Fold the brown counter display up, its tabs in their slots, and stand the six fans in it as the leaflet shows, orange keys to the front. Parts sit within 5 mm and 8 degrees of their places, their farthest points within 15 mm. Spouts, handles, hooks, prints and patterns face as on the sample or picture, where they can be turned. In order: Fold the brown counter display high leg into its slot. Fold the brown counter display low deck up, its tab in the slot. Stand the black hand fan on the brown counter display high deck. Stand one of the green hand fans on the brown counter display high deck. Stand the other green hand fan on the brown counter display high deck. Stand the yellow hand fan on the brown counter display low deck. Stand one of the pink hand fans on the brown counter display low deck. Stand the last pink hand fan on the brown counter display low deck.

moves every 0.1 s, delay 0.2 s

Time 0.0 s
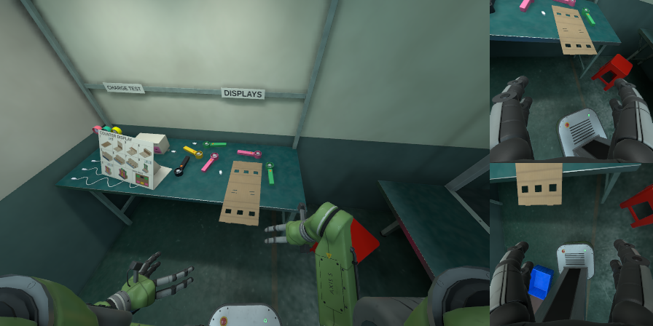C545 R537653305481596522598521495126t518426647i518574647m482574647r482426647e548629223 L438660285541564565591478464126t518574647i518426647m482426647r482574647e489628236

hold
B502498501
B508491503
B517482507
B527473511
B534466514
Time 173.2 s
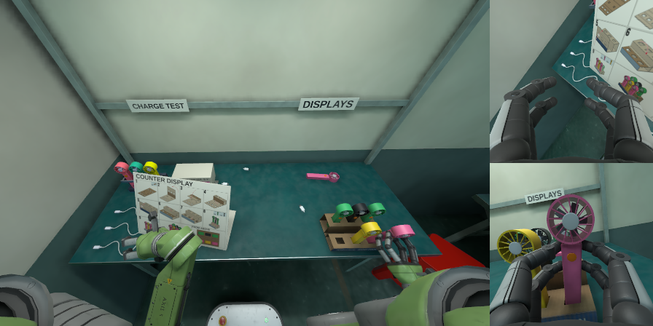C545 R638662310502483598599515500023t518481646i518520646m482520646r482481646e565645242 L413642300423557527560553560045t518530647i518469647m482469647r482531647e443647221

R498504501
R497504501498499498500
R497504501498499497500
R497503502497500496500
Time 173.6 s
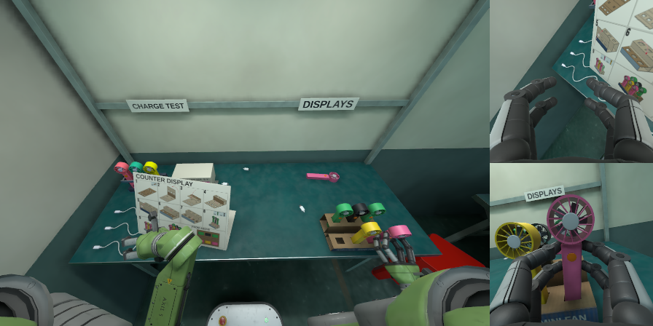C545 R638665311502484599599514500023t518481646i518520646m482520646r482481646e565645243 L413642300423557527560553560045t518530647i518469647m482469647r482531647e444647221

R496502503496500496500
R496502503496500495500
R495502502496500494500
R495502502496499494500
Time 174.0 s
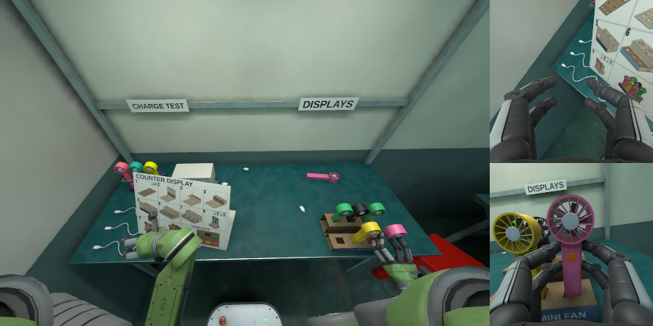C545 R636666312501488599600509500023t518481646i518520646m482520646r482481646e564646243 L413642300423557527560553560045t518530647i518469647m482469647r482531647e443647221

R495502503496499494500
R497501502497500496500
R498500500498500498500
hold
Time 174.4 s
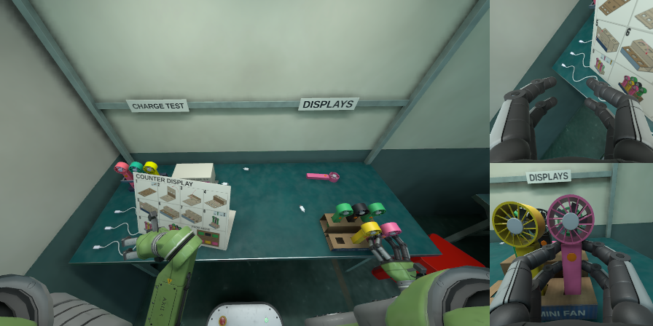C545 R635668313499494600600500501023t518481646i518520646m482520646r482481646e563646243 L413642300423557527560553560045t518530647i518469647m482469647r482531647e444647221

hold
Rt500529485i500458474m500458475r500539477
Rt500514495i500478492m500479492r500520493
Rt500499500i500500501m500500501r500500501
Rt500499500i500501500m500501500r500499500
Rt500499500i500501500m500501500r500499500
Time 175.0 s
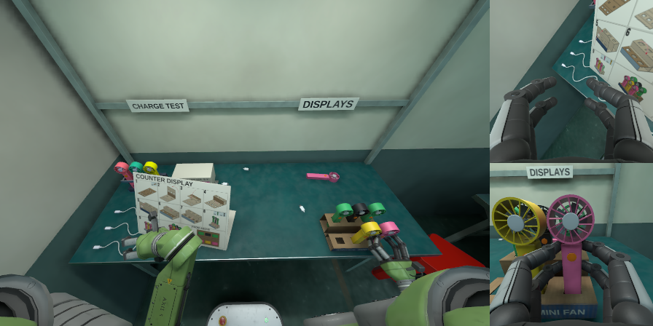C545 R634668313499495600600499501024t518480646i518520646m482521646r482481646e563646243 L413642300423557527560553560045t518530647i518469647m482469647r482531647e443647221

Rt500499499i500501499m500501499r500499499
Rt500497499i500503499m500503499r500497499
Rt500495500i500505500m500504500r500494500
Ri500504500r500495500
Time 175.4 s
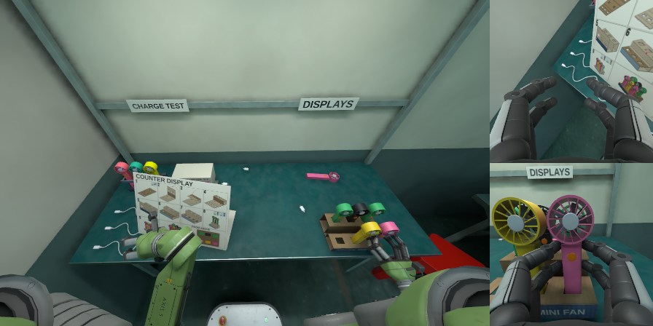C545 R634668313499495600600499501029t518478646i518523647m482523647r482478646e563646243 L413642300423557527560553560045t518530647i518469647m482469647r482531647e444647221

hold
hold
R500500496
R500499489t500498500i500501500m500502500r500498500
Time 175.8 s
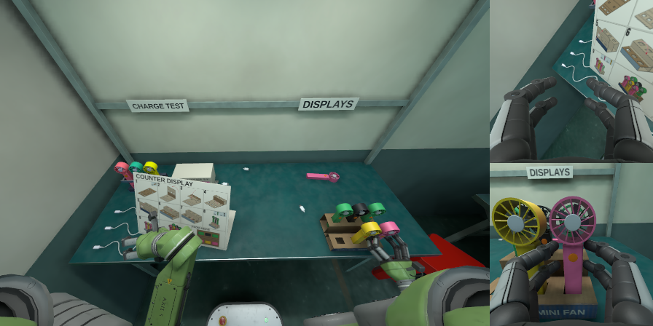C545 R635668313499495600600499501038t518473646i518527646m482527647r482473646e563646243 L413642300423557527560553560045t518530647i518469647m482469647r482531647e444647221

R500498482t500496500i500504500m500504500r500496500
R500497476500500498500t500498500i500501500m500502500r500499500
R502496475500498493500t500494500i500506500m500506500r500494500
R505495478500495487500t500494500i500507500m500507500r500493500
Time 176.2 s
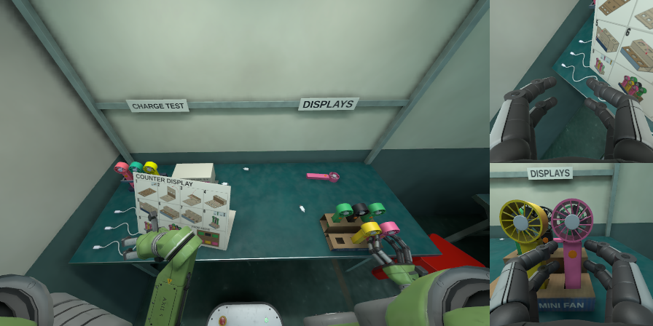C545 R635668308499495600600499501042t518471646i518529646m482529647r482471646e562646241 L413642300423557527560553560045t518530647i518469647m482469647r482531647e444647221

R510493485499492478500t500494500m500506500
R514491492499489470500
R518490501499487464500
R521489509499485460500
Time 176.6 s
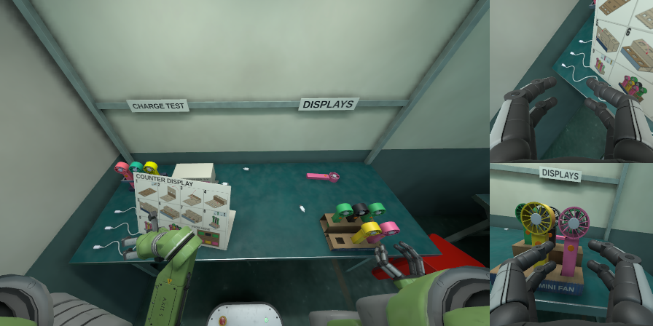C545 R637665300490497600597476509055t518465646i518535646m482535647r482465646e572644240 L413642300423557527560553560045t518530647i518469647m482469647r482531647e444647221

R522487515499483458500
R521485519499482458500
R517483523500480459500
R513481527501479459500
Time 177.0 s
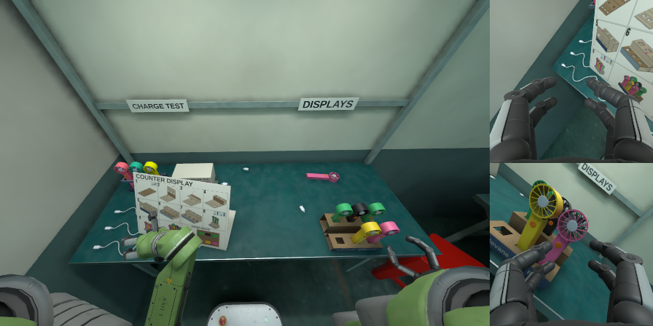C545 R645661304470510595564428527056t518464646i518536646m482536647r482464646e591636243 L413642300423557527560553560045t518530647i518469647m482469647r482531647e443647221

R508480530502477461500
R503480533502476462500
R498479536503474463500
R494479538504472464500
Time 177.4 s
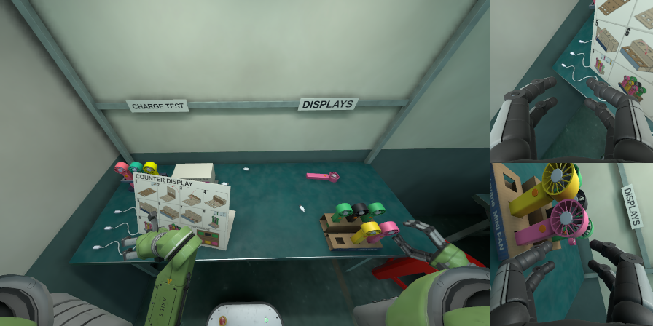C545 R650655315453530583504407536056t518464646i518536646m482536647r482464646e605625252 L413642300423557527560553560045t518530647i518469647m482469647r482531647e443647221

R491480537504472467500
R488482535503473470500
R488485531503476474500
R489488525502480479500
